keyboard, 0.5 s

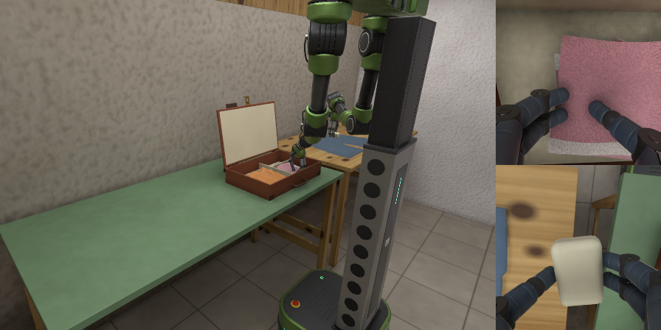R 552 463 1835, 0 100 0, -54 0 -84, 41, tips 0 -29 145, 12 29 147, -12 30 146. L 295 630 1616, -3 100 4, -67 -5 74, 19, tips 0 19 146, 12 -18 147, -12 -18 147. Base. Camera 665, 1 35 94, 100 -2 0

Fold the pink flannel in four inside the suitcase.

R> x15 L> f4 x17 thumb 0 -12 -5 index 0 10 -3 middle 0 10 -3
